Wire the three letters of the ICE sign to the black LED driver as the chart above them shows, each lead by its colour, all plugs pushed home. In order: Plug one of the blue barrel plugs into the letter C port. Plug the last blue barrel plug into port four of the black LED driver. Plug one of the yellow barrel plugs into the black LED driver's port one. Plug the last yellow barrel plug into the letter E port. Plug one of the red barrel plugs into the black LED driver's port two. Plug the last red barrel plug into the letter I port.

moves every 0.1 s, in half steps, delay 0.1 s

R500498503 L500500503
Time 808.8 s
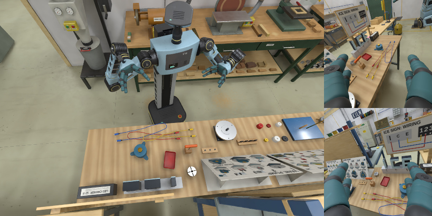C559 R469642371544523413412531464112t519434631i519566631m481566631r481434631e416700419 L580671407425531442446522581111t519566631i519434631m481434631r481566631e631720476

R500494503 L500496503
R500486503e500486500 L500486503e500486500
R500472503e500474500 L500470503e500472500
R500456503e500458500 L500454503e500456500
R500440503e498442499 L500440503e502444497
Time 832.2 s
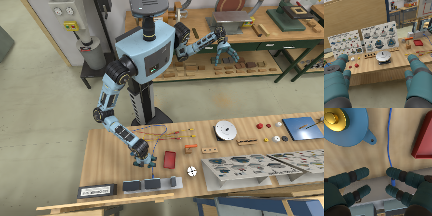C559 R474739296509595471598487485026t519479609i519521609m481521609r481479609e411690361 L610670444512531406403522495111t519566631i519434631m481434631r481566631e542697493

R380472610482576481500e426478685
R377480607501578488500e456472668
R378488606518578493500e481472646
R379496604529578494500e496472625
R383502602541576496500
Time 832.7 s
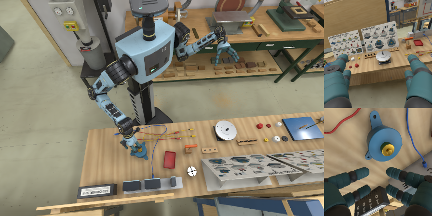C559 R450735318501595468576478438026t519479609i519521609m481521609r481479609e401685395 L610670444512531406403522495111t519566631i519434631m481434631r481566631e542697493

R384506601546574495500
R383512602542570494500
R383518602532566494500e547480610
R388528599520558497500e577486621
R400536590511548498500e581486609
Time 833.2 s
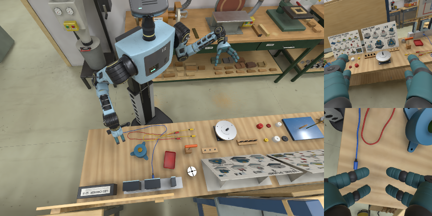C559 R427737339498600493538494407026t519479609i519521609m481521609r481479609e407680416 L610670444512531406403522495111t519566631i519434631m481434631r481566631e542697493

R425540569506534502500e561484576
R448540546504522501500
R470530523502512501500
hold
hold
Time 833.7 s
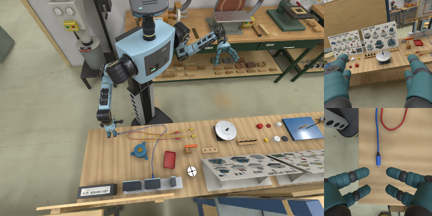C559 R417744348497600496522496403026t519479609i519521609m481521609r481479609e415678426 L610670445512531406403522495111t519566631i519434631m481434631r481566631e542697493

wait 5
R500502497
hold
hold
hold
R513512500501500498500
R526526502502500497500
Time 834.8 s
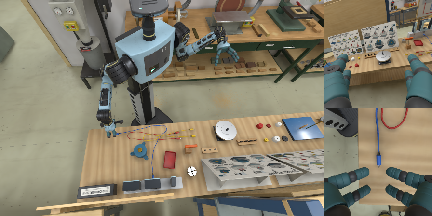C559 R417744348496600496522496402026t519479609i519521609m481521609r481479609e415678426 L610670445512531406403522495111t519566631i519434631m481434631r481566631e542697493

R539548502506498492500
R543566502507498490500
R536574502507498490500
R524572501
R512560501504498495500
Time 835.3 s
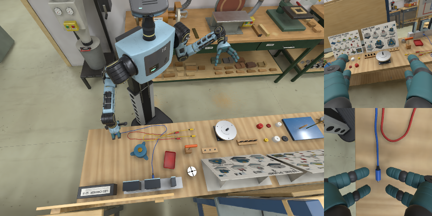C559 R424755349501600500523499403026t519479609i519521609m481521609r481479609e418683422 L610670445512531406403522495111t519566631i519434631m481434631r481566631e542697493

R504544501
R502526501
R500512500500500500500
hold
hold
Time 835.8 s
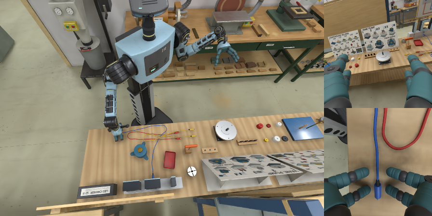C559 R425762349503600501523500403026t519479609i519521609m481521609r481479608e418684421 L610670445512531406403522495111t519566631i519434631m481434631r481566631e542697493

Rr500500501
hold
Rt500505500i500495500m500496501r500504501
hold
Rt500505500i500495500m500496501r500504501
Rt500505500i500495500m500496501r500504501
Rt500505500i500495500m500496501r500504501
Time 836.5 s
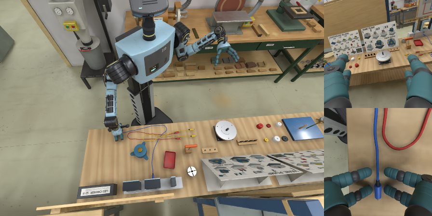C559 R425762349502600500523500403016t519484609i519516609m481517608r481483608e419684421 L610670445512531406403522495111t519566631i519434631m481434631r481566631e542697493

Rt500505500i500495500m500496501r500504501
Rt500505500i500495500m500496501r500504501
Rt500505500i500495500m500496501r500504501
Rt500505500i500495500m500501500r500499500
Rt500505500i500495500m500501500
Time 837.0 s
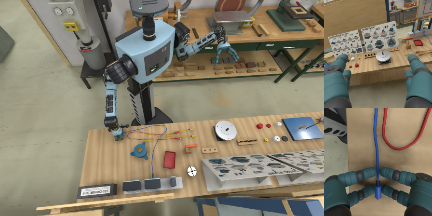C559 R425762349502600500523500403001t519492609i519509609m481513609r481487609e419684421 L610670445512531406403522495111t519566631i519434631m481434631r481566631e542697493

Rt500505500i500495500
Rt500501499i500499499r500500501
Rt500505496i500492494m500492496r500508496
Rt500509492i500486488m500486490r500515490
Rt500512489i500482483m500482485r500518485
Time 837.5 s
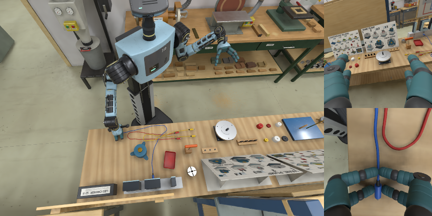C559 R425762349503600501523500403000t519494609i519508609m481512608r481488608e419684421 L610670445512531406403522495111t519566631i519434631m481434631r481566631e542697493

Ri500483484m500484486r500517486
Rt500510491m500484487r500516487
Ri500484485
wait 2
R498482499
R496462495500498500500
R487434478495486504500
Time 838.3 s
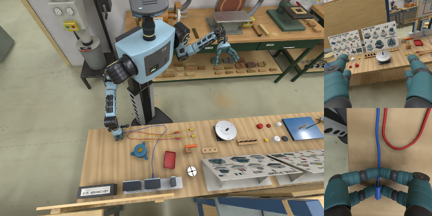C559 R425760349502600501523500403000t519495608i519506608m481511607r481489607e418684421 L610670444512531406403522495111t519566631i519434631m481434631r481566631e542697493

R478416456491472508500
R465418434482460517500
R457430418475452524500
R453448412470448530500e460490473
R452460411470446533500e480500477
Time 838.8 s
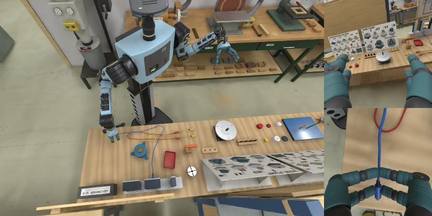C559 R417745334490598485551492414000t519495608i519506608m481511607r481489607e409680417 L610670444512531406403522495111t519566631i519434631m481434631r481566631e542697493

R451470408473442532500e479502472
R449478404478440533500e470500460
R445488401483438532500e468506449
R441496398492436531500e463504437
R439502394498436529500
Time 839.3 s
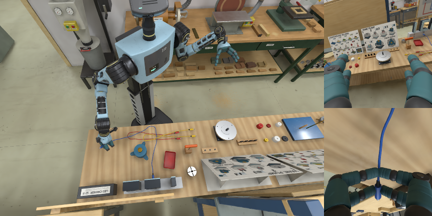C559 R406741315480592467583498445000t519495608i519506608m481511607r481489607e403681409 L610670445512531406403522495111t519566631i519434631m481434631r481566631e542697493

R439508394506436525500
R441512395519438514500
R445514401532442504500
R449516404542446494500
R454518408547452488500
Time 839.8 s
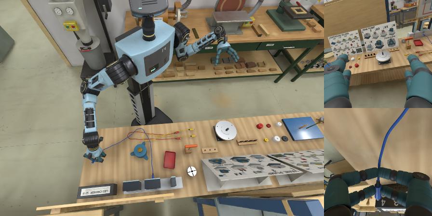C559 R396744297485596475598510480000t519495608i519506608m481511607r481489607e392676384 L610670444512531406403522495111t519566631i519434631m481434631r481566631e542697493

R463526410545456484500
R469530414540464483500
R477530430530472487500
R483526450519482492500
R490516473
